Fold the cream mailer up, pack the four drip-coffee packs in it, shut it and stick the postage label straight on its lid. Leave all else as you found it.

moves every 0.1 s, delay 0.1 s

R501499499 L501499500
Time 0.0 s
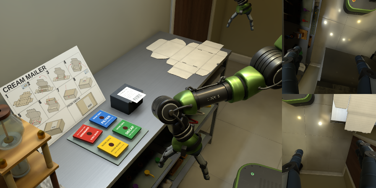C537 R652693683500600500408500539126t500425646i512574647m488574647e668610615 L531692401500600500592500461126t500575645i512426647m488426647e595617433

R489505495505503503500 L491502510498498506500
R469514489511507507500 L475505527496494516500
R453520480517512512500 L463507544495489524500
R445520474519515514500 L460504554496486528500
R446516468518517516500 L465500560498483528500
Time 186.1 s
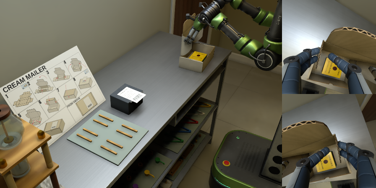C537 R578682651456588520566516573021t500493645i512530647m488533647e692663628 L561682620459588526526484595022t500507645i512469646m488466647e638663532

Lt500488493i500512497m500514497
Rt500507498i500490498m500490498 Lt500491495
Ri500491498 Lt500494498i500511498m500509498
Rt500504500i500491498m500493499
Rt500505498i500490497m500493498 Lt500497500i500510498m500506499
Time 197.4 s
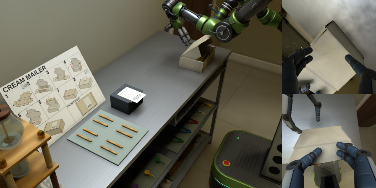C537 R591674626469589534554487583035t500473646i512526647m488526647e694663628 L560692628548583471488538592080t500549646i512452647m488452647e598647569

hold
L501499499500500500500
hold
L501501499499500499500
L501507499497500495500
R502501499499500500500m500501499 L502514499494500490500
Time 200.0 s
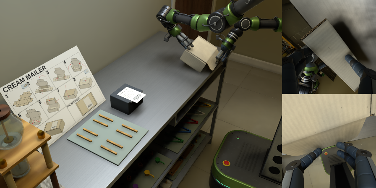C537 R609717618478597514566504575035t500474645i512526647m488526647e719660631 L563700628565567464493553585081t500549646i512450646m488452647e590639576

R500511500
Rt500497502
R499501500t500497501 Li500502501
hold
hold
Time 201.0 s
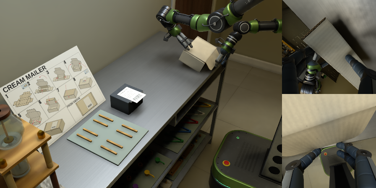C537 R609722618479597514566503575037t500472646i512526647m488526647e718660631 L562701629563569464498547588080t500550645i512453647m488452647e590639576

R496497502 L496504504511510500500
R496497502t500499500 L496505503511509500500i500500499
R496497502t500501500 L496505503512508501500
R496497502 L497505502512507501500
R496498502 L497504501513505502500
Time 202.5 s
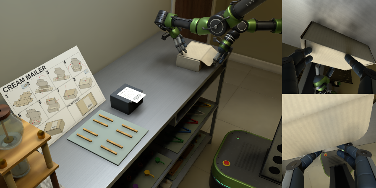C537 R606721620479597514566503575036t500473646i512526647m488526647e716661630 L558704632554582481522508597079t500548645i512451646m488452647e590641572

hold
hold
Rt500499500 Li500501501
L502503499499500500500
L503501500493497500500
L505499501487493499500
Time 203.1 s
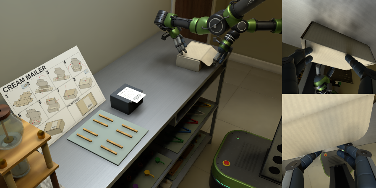C537 R606721620479597514566503575036t500473645i512526647m488526647e716661630 L558704632554582480522509597080t500549645i512452647m488452647e589640572

L506497502482489499500
L507496502480487500500t500502501i500500499
L507496503479487500500
L506496504479487500500
L506497504479487500500
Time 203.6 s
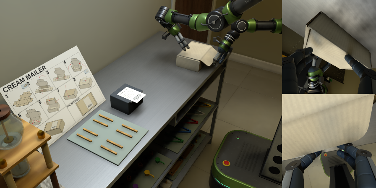C537 R606721620479597514566503575036t500473645i512526647m488526647e716661630 L560702633559576471508530595079t500548645i512453647m488452647e589637576

L506497504480488500500
L505499502485492500500t500504500
hold
Lt500505500
hold
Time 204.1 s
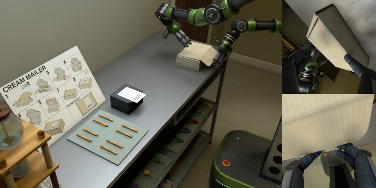C537 R606721620479597514566503575036t500473645i512526647m488526647e716661630 L561699635564568464495551586078t500547646i512452646m488452647e587632582

Lt500506500
hold
R495498501500502500500 L502503498t500506500
R492496503 Lt500507500
R491491503
R492485503
R493481503
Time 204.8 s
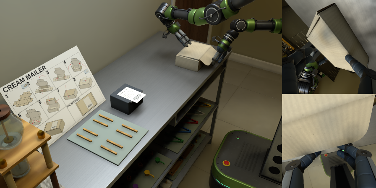C537 R605720620479597515567503574037t500472646i512526647m488526647e714661629 L561699636564568464494551586080t500550646i512452646m488452647e586632582

R493480504t500500499 L504504497497500499500
R492481505 Lt500504500
R490481506
R489482506t500501500 Lt500503500
R488483507
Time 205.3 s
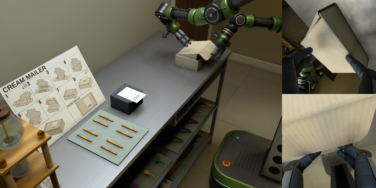C537 R602712622479597515567503574037t500473645i512526647m488526647e713661629 L561699636564568464494551586081t500551645i512452646m488452647e586631582

R487485507t500501501
R486486508 Lt500503500
R486488509t500500501
R485490509 Lt500502500
R484493509 L505503497
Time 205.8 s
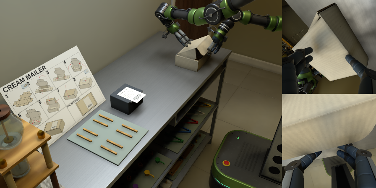C537 R597707625479597514567504574036t500473646i512526647m488526647e707662628 L560699636564568464494551586081t500550645i512452646m488452647e586631582

R485495509501501500500
R489496507
hold
Lt500501500
hold
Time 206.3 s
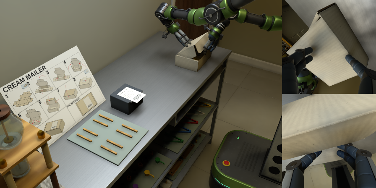C537 R592705627479597515567503574036t500473646i512526647m488526647e702663628 L561699636564568464494551586081t500550645i512452646m488452647e586631582

Lt500501501
R499498500499501500500 L504503497498501500500
R498498501497501496500 L503503497499502502500
R498498501495501491500t500499500 L503504497501503505500t500501501
R498498501495500492500 L504505497503503509500
L506505496505502511500t500501500
R500498500501500501500 L507505495506501513500t500501500
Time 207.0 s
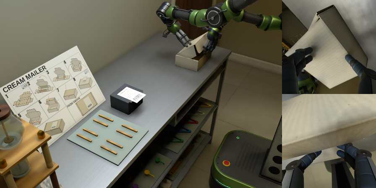C537 R592705628486598511568502573036t500473646i512526647m488526647e697663628 L560700636559573465493548588080t500549646i512452646m488452647e589635580

R500498500503501505500 L508505494507500514500
R501498499504501507500 L508505494508500514500t500497500i500504501m500504500
R501498499504500507500 L507505494507500513500t500493499i500507500m500507500
R500498499504500505500 L506505495506500511500
R500499499 L505505496506500510500i500505500m500503500
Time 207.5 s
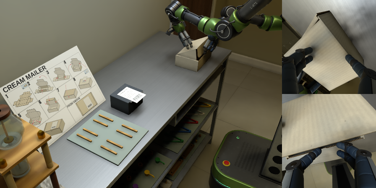C537 R593705627481597513568503573036t500473646i512527647m488526647e701663628 L562701635543587474485535592079t500549646i512453646m488454646e601648571

R501499499 L504504497505500508500t500497500i500501500m500501500
R504498500499500501500 L503504498503500505500t500500501i500499500m500499500
R517496503494501501500 L502503498501500503500t500501500i500498500
R531494510488501501500 L501501498t500502500m500498500
R539497523483500503500 L499493498500500500500t500503500
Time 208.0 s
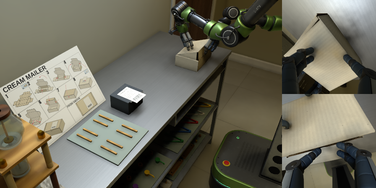C537 R594705627478597513568505573037t500472646i512526647m488526647e704663628 L563702634533592480482527595072t500544645i512456646m488455646e607652566

R538500535481499506500 L496484495501500499500i500498500
R534503542480498509500 L490479482505500499500t500503500i500498500m500498500
R530506544480498510500 L484481466508500498500i500498500m500498500
R523509542481498512500 L481486452511499497500t500502500
R515514540482499512500 L481490447513499496500
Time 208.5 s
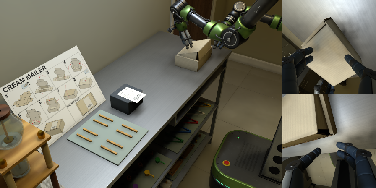C537 R610705642470594485565532569037t500472646i512526647m488526647e712661617 L560696629534593484482523596077t500548645i512453646m488453646e607653562

R507518538482500513500 L487499444515499497500
R499521536482501513500 L494507443516499498500
R486522532486501511500 L502515442517498499500
R475522525490501507500 L508520444517497500500
R478515515 L517527452515497501500
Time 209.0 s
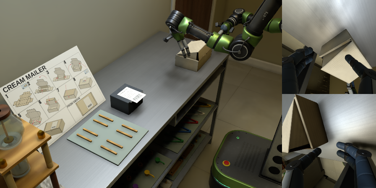C537 R611713658452578461555562556037t500472646i512526647m488526647e698663621 L554697605537593507481501598079t500549645i512453646m488453646e613660545

R488508506 L525533462512497502500
L533537471509498503500
L536537478506498503500
R501499500 L527526487504499502500
R501499500500500501500
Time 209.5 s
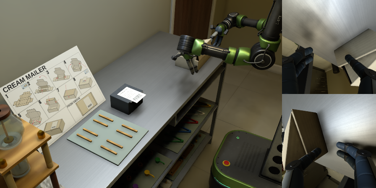C537 R606717661450575457554566553037t500472646i512526647m488526647e693663628 L565711589534591525477482596079t500549645i512453646m488453646e634663534

L503504499
hold
hold
R499500494 L504499504
R497500489 L507499509
